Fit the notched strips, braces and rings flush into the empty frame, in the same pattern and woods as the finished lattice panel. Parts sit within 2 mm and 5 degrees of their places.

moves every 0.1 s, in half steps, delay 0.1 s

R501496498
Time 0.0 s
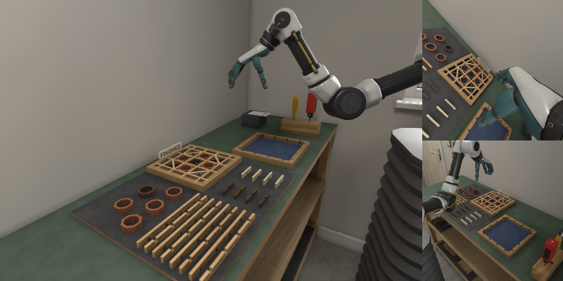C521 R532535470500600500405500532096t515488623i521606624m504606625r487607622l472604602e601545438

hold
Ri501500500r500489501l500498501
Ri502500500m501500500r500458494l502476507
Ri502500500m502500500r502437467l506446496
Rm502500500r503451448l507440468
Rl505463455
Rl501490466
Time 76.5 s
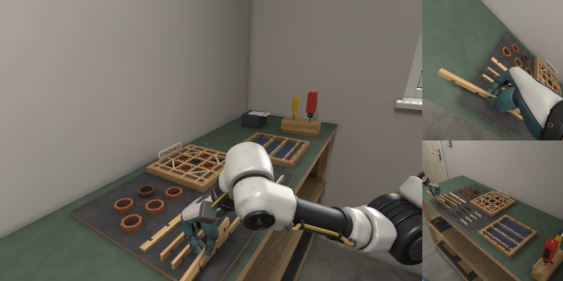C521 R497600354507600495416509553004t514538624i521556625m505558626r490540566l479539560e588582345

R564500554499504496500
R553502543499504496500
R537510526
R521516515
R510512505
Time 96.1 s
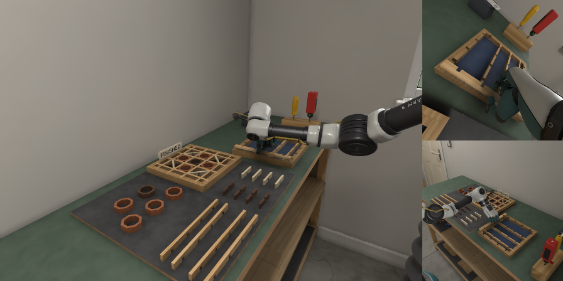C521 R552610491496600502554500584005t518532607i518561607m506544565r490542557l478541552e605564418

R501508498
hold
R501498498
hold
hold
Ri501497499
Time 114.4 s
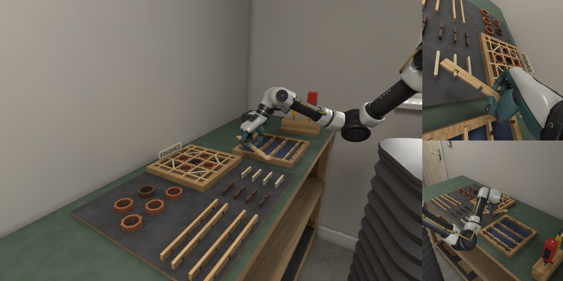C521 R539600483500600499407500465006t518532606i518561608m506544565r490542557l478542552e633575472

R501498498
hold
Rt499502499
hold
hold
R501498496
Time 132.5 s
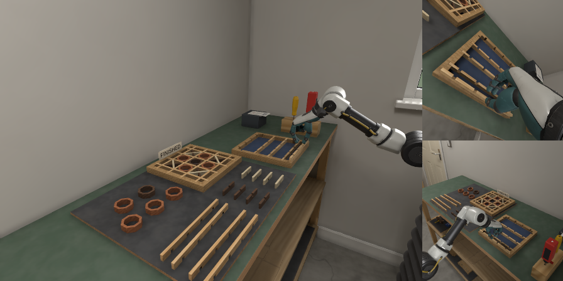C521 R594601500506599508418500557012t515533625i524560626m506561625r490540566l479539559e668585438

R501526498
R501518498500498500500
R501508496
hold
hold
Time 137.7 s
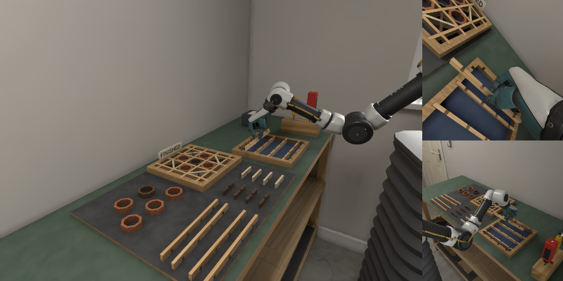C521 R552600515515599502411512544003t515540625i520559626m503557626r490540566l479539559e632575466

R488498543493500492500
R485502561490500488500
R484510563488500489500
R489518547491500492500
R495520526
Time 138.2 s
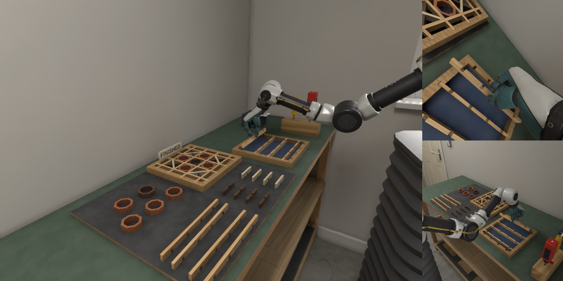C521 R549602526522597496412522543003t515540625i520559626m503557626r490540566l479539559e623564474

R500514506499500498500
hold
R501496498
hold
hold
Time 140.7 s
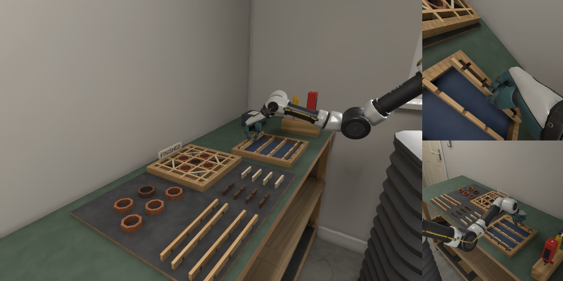C521 R549609531505600507410501544003t515540625i520560626m503557626r490540566l479539559e634572473

hold
R502500499501500504500
R502506499504500505500
R502506499
R499502498
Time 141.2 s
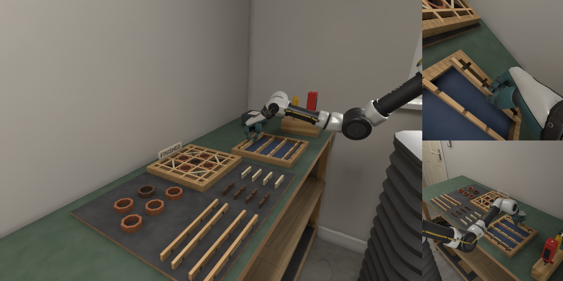C521 R549610531503600508410499544003t515540625i520559626m503557626r490540566l479539559e635573473

hold
hold
hold
Rt499501499i500497499m501500500
Rt500499500i500499500m500499500
Rt500498500i500502500m499502500
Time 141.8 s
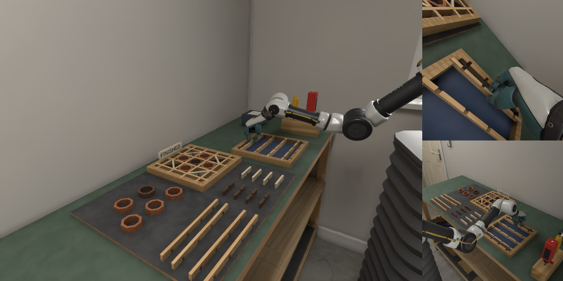C521 R549611531502600508410498544004t515540625i520560626m503558626r490540566l479539559e635574472

Rt500497500i499505500m499504500
Rt500497500i499505500m499505500
Ri499502500
Ri500499500m499503500
R502494499m500503500
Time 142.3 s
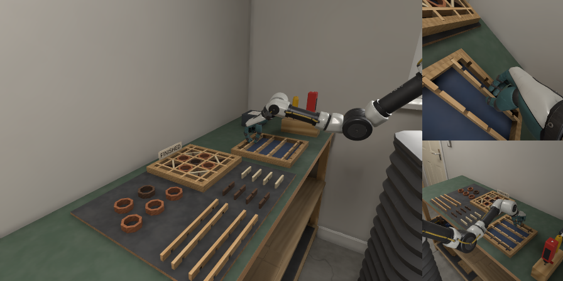C521 R549610531502600508410498544012t515535625i519564626m502561626r490540566l479539559e635574472

R502490499
R501484498m500503501
R498472492500502500500t500497500i502499500m502499501
R493462485500504500500m503497500
R479462465498514501500t500498499i503498499
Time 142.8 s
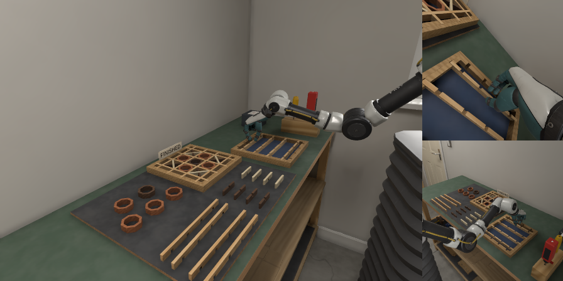C521 R548607530502600508411498545014t515534625i520562626m503564626r490540566l479539559e635573473

R463468440497524503500t500500499m502498499
R451480421497532503500i502499499
R446490410496536501500i501500500m501499500
R442496405494538502500
R443496407495538504500
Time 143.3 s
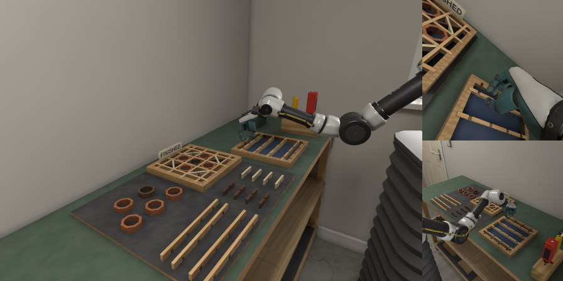C521 R537602512502600504425499566012t515533624i523561625m506561626r490540566l479539559e625573459

R444496410497538503500
R448496418497534503500
R458496431497528503500
R470496449499520502500
R484496469501512502500
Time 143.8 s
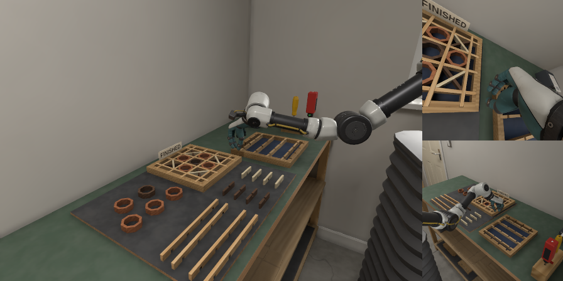C521 R525602491500600500448500585012t515533624i523561625m506560626r490540566l479539559e612566442

hold
R501498498
hold
hold
B500501503
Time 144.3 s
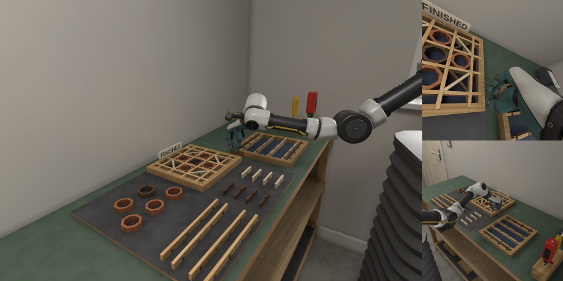C521 R523602489500600500451500587012t515533624i523561625m506560626r490540566l479539559e611564440

B501504514
B502509528
B502514542
B502517553
B503520563
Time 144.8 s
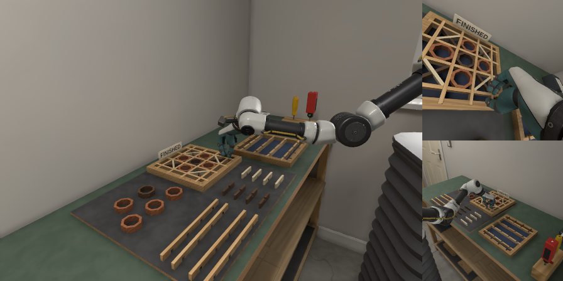C521 R512602470500600500442500582012t515533624i523561625m506560626r490540566l479539559e605564432

B503522569
B503523571
B503522570
B502521567
B502519560
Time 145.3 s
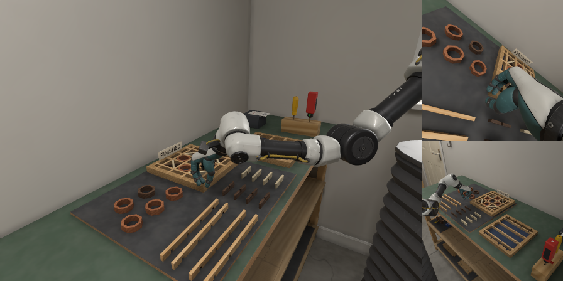C521 R492602416500600500423500564012t515533624i523561625m506560626r490540566l479539559e592564404

B502516550
B502512538
B501508524
B501503510
hold
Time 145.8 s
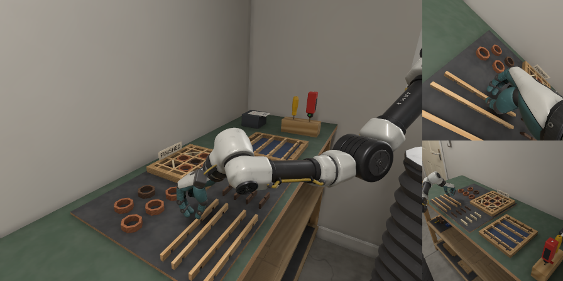C521 R488602383500600501414499551012t515533624i523561625m506560626r490540566l479539559e588564385

hold
hold
hold
hold
R502508501
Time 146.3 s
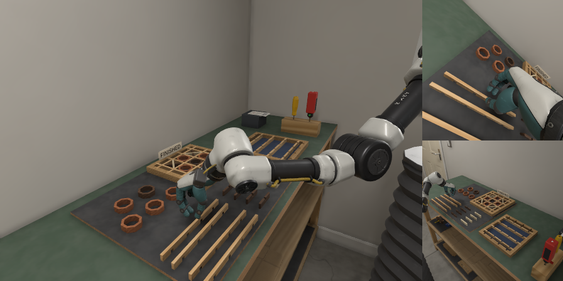C521 R487602384500600500414500552012t515533624i523561625m506560626r490540566l479539559e588564384

R501520510500502500500
R501516510
hold
hold
R503496497
hold
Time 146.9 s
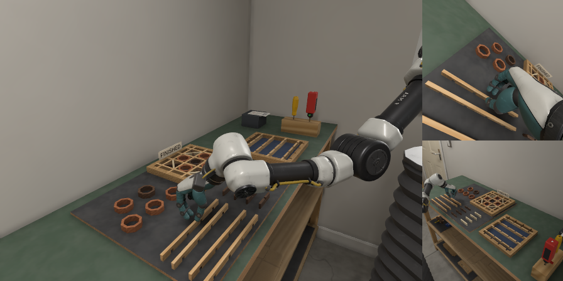C521 R487605386500600500415500552012t515533624i523561625m506560626r490540566l479539559e588565385

hold
R502504499
R502514499
R502518499
R501518498
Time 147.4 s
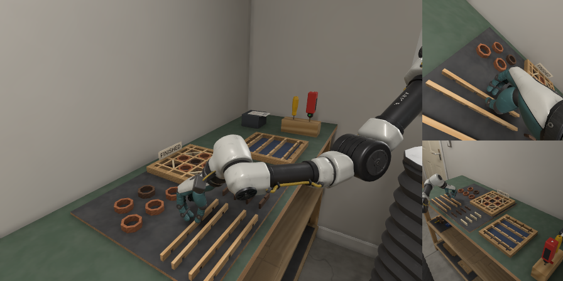C521 R487607386500600500415500552012t515533624i523561625m506560626r490540566l479539559e588565386

R501514498500500500500
R502510499
R502502499
hold
hold
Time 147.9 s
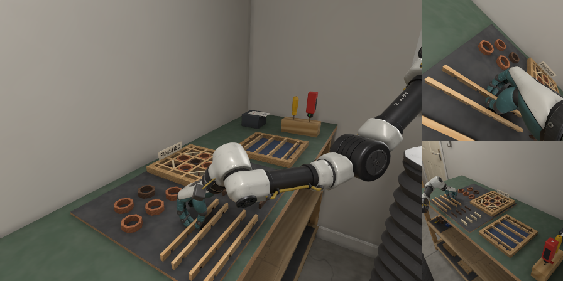C521 R487611386500600500415500552012t515533624i523561625m506560626r490540566l479539559e588565386

Rt500505501i498497500m499497500
Rt500506500
Rt501507500i498497500m499497500
Rt501506499i499496500
Rt501508498m499498499
Rt501509497i500494498m499497498
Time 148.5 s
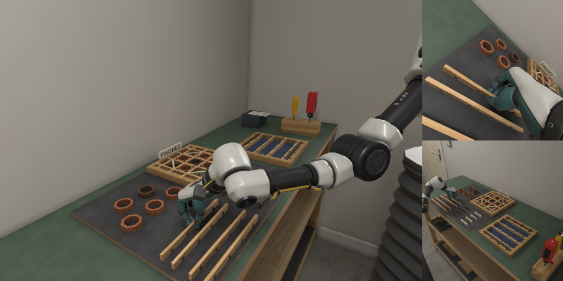C521 R487611386500600500415500552005t515538625i521558626m505558626r490540566l479539559e588565386

Rt500509497i500493498m499496498
Rt500510497m500495498
Rm500495498
Rt500511496m501495497
hold
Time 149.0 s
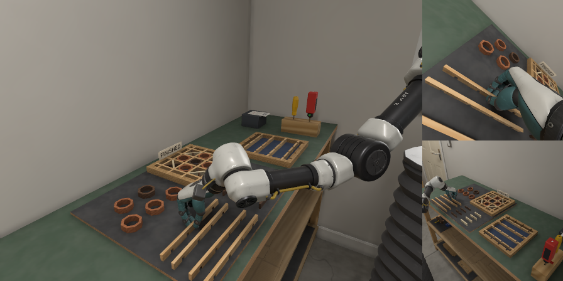C521 R487611386500600500415500552004t515538625i522557626m503557626r490540566l479539559e588565386

hold
R504482499
R506468500499504498500
R511460501497510497500
R518462503494518494500
R522464504491524492500
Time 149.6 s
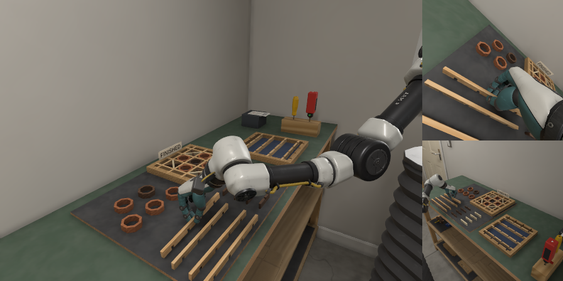C521 R488606386501600499416502555003t515539624i522557626m504557625r490540566l479539559e587564385

R525468505489526491500
R525478507489526491500
R523488508489524493500
R520496504492520494500
R516496504494516495500
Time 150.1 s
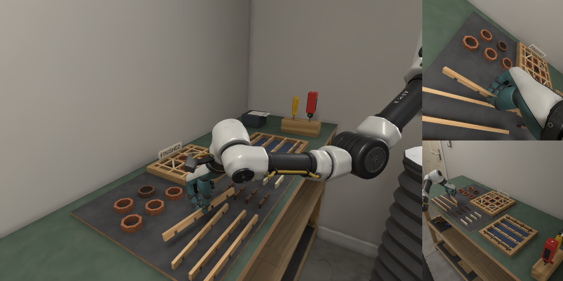C521 R494601387507599489431513571003t515539624i522557626m504557625r490540566l479539559e586563386

R509496502497508497500
hold
hold
hold
R503496497500500500500 B501500496
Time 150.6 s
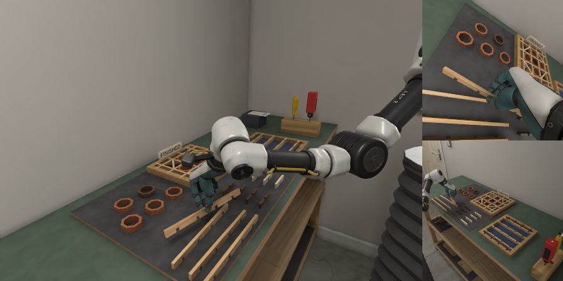C521 R495601388509599485437517576003t515539624i522557626m504557625r490540566l479539559e586563386

B502499488
B504498478
B506498470
B508498462
B509497454
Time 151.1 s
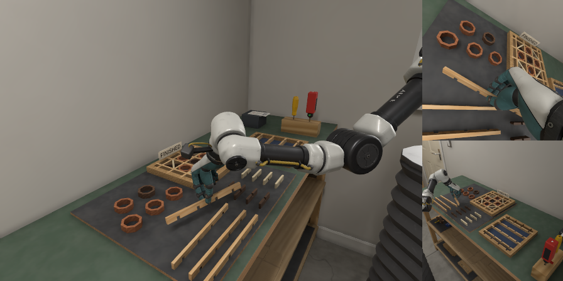C521 R495600400508599485443517580003t515539624i522557626m504557625r490540566l479539559e585563391

B511496447
B512496441
B513496435
B514495430
B514495426
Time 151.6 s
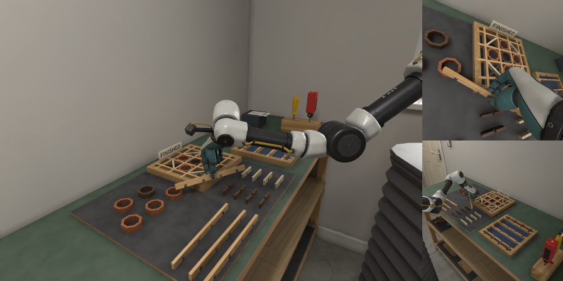C521 R500600437504599483462517591003t515539624i522557626m504557625r490540566l479539559e586563406

B515495423
B516494421
R501496498 B516494419
B515494419
B516495420
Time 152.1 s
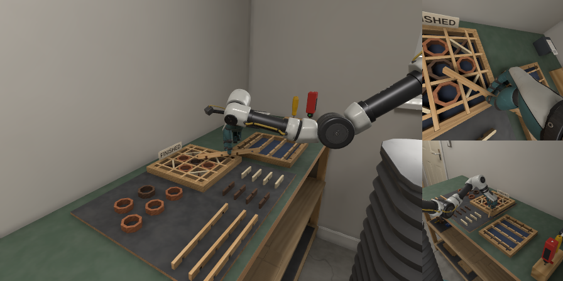C521 R519601483499598483491517598003t515539624i522557626m504557625r490540566l479539559e592563428

B515495423
B515495424
B514495429
B513495433
B512496439
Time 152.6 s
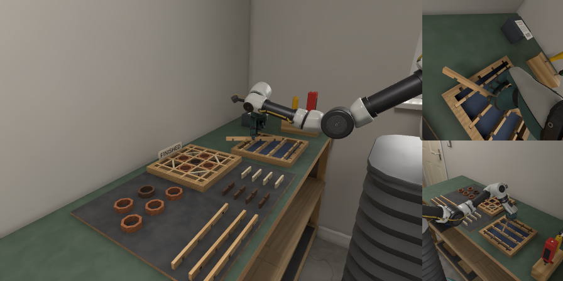C521 R550601520494599484519517597003t515539624i522557626m504557625r490540566l479539559e604563447

B511496445
B510497452
B508497460
B506498467
B505499476
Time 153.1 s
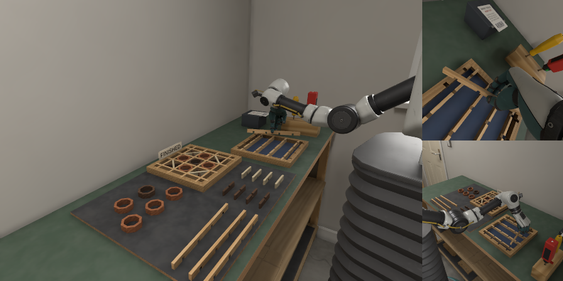C521 R575601539491599485537517591003t515539624i522557626m504557625r490540566l479539559e615563457

B503499484
B501499492
hold
hold
hold
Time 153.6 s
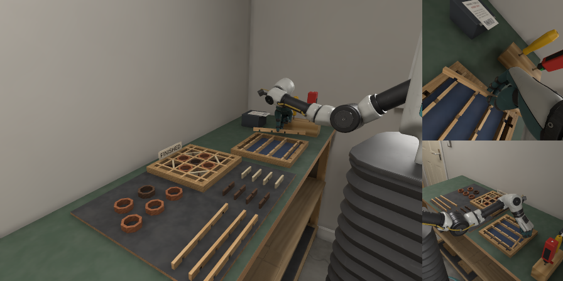C521 R581600542491599486541517590003t515539624i522557626m504557625r490540566l479539559e619563459

hold
hold
hold
R500496492501506502500
R500500487499514502500
R501506483497520505500
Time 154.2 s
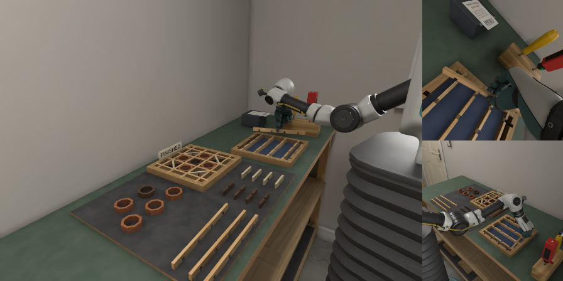C521 R581600542490598486542517589003t515539624i522557626m504557625r490540566l479539559e618563459

R501512483497520505500
R501518483499518504500
R500520487499512502500
R500512492499506502500
R501502496
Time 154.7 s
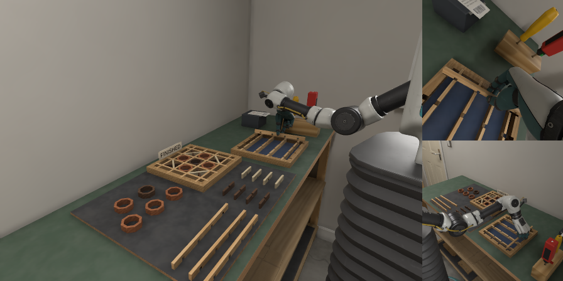C521 R581605538484598486555520581003t515539624i522557626m504557625r490540566l479539559e619565457

hold
hold
R499496498
R499498498502500499500
R499504496506500498500
R499506496
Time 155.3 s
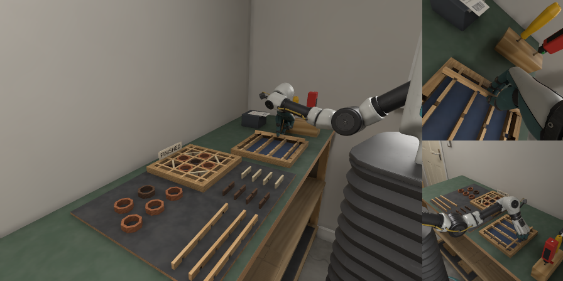C521 R581606538484598487555520581003t515539624i522557626m504557625r490540566l479539559e619565457

R499504496
R499502498
R498500501
R496498501
R496496501
